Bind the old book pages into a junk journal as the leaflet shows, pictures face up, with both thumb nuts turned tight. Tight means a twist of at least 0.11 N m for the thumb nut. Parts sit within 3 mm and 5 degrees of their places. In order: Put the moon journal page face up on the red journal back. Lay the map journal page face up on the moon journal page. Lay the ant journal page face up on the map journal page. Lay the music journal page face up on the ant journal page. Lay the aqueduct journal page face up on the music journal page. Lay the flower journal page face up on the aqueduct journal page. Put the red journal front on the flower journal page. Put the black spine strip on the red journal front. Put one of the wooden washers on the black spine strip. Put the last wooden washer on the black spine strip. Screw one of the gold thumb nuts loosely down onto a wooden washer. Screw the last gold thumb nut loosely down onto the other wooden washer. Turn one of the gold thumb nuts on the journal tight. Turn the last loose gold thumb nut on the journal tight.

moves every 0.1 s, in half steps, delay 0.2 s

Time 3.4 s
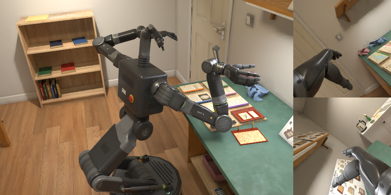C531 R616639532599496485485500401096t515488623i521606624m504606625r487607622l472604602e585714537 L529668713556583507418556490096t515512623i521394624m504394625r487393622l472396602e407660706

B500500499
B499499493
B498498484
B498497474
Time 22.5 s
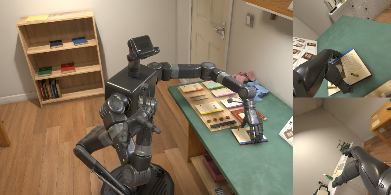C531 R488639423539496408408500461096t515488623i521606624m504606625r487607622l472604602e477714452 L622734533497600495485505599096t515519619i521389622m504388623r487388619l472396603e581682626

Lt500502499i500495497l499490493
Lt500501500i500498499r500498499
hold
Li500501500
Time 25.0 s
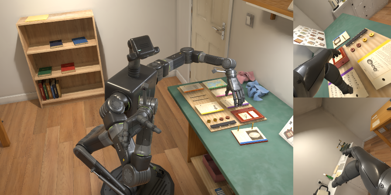C531 R488639423539496408408500460096t515488623i521606624m504606625r487607622l472604602e477714452 L614720604499600496479504598096t515520619i521387620m504386621r487385617l472389597e551675680

L488508618502498499500
L487506616502496499500
L487506616
L486506615503496501500
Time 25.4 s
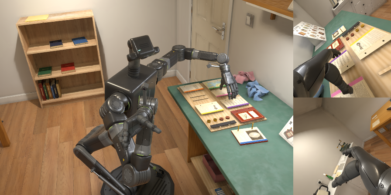C531 R489639423539496408408500460096t515488623i521606624m504606625r487607622l472604602e477714452 L612722625500600497478503597096t515520619i521387620m504386621r487385617l472389597e541674687

L487506616e458500520
L487508616e462504515
L488506614502498499500
L488506609502496499500
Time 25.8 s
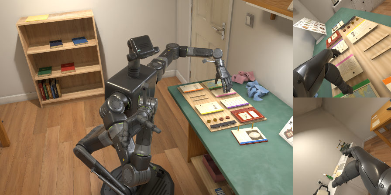C531 R488639423539496408408500460096t515488623i521606624m504606625r487607622l472604602e477714452 L609724652500600498475502597096t515520619i521387620m504386621r487385617l472389597e530673692

L491504584
L493502555
L497500530503500501500
L497498515
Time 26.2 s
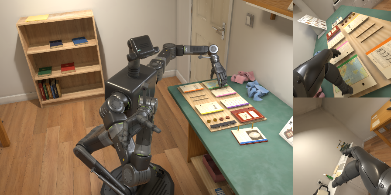C531 R488639423540496408408500460096t515488623i521606624m504606625r487607622l472604602e477714452 L606725671501600498473502596096t515520619i521387620m504386621r487385617l472389597e527673693

L499498505
hold
hold
hold
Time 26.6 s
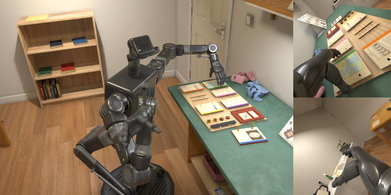C531 R488639423539496408408500461096t515488623i521606624m504606625r487607622l472604602e477714452 L606726675500600499473501596096t515520619i521387620m504386621r487385617l472389597e527673693

hold
hold
hold
L500498496
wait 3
L498510497
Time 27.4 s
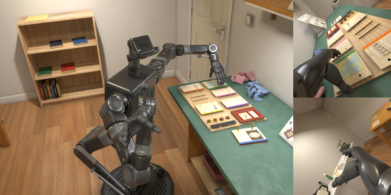C531 R488639423539496408408500461096t515488623i521606624m504606625r487607622l472604602e477714452 L606726675500600499473501596096t515520619i521387620m504386621r487385617l472389597e527673693

L500524496
L500530496
L499526498
L497516499
L499508498
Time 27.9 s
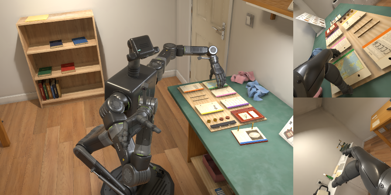C531 R488639423539496408408500461096t515488623i521606624m504606625r487607622l472604602e477714452 L606730674500600499473501596096t515520619i521387620m504386621r487385617l472389597e528673693

hold
hold
hold
Lt500495503i500504503m500505503r500505503l500506505
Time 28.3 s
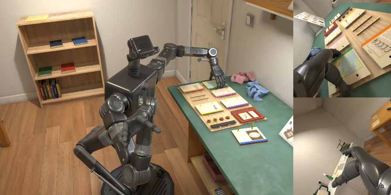C531 R488639423539496408408500461096t515488623i521606624m504606625r487607622l472604602e477714452 L606733674500600499473501596096t515520619i521387620m504386621r487385617l472389597e528673693

L497496499t500490505i500509505m500510504
Lt500496501i500501500m500501500r500506503
Lt500496501i500501500m500501500r500506502l501504503
L500498500
Lt500497501i500502501m500501501r500499500
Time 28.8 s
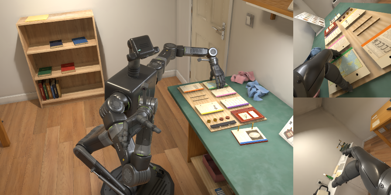C531 R488639423539496408408500461096t515488623i521606624m504606625r487607622l472604602e477714452 L606732674500600499473501596096t515515621i521390622m504391623r488391620l472394601e528673693

L499494498t500497501r500499500
hold
Lr500502501
hold
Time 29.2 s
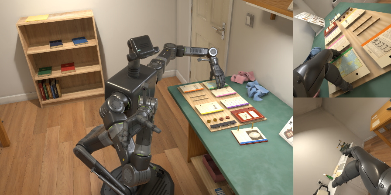C531 R488639423539496408408500461096t515488623i521606624m504606625r487607622l472604602e477714452 L606732674500600499473501596096t515513622i521390622m504390623r487391621l472397603e528673693

hold
L499496498
Lr500503501
hold
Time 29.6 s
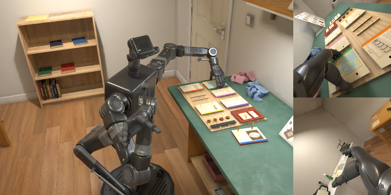C531 R488639423539496408408500461096t515488623i521606624m504606625r487607622l472604602e477714452 L606732674500600499473501596096t516513622i521390622m504390623r487391621l472397603e528673693

L499494498
hold
L497488499
L497476499
L499474498
L499484498
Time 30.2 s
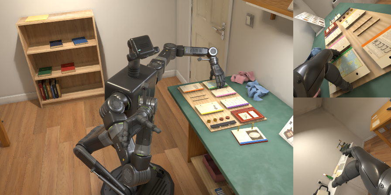C531 R488639423539496408408500461096t515488623i521606624m504606625r487607622l472604602e477714452 L606731674500600499473501596096t516513622i521390622m504390623r487392621l472397603e528673693

hold
Lt498499500
hold
hold
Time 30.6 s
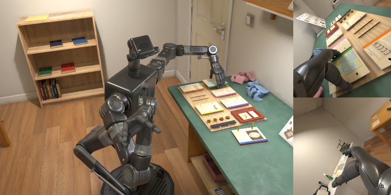C531 R488639423539496408408500461096t515488623i521606624m504606625r487607622l472604602e477714452 L606728674500600499473501596096t516513622i521390622m504390623r487392621l472397603e527673693

L501482478i500502501
L503468454t500498501
L507458424
L507458405r501502500
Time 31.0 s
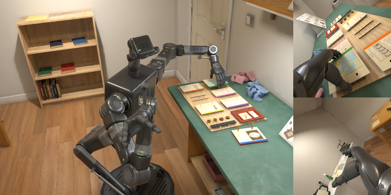C531 R488639423539496408408500461096t515488623i521606624m504606625r487607622l472604602e477714452 L607726672500600499473501596096t515514622i521391622m504391623r487392621l472397603e527673693

L510470390500502500500t500496501m500501500r501501500
L509484386500504500500
L509494381
L511496380497504499500i500502501r500501500
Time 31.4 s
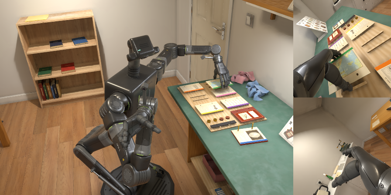C531 R488639423539496408408500461096t515488623i521606624m504606625r487607622l472604602e477714452 L609720653500600499474501597096t515514622i521391622m504391623r488392621l472397603e530673692

L510498383497504499500t499498501m500501501
L510496383499504498500i500503501
L510496383499504498500
L508498379
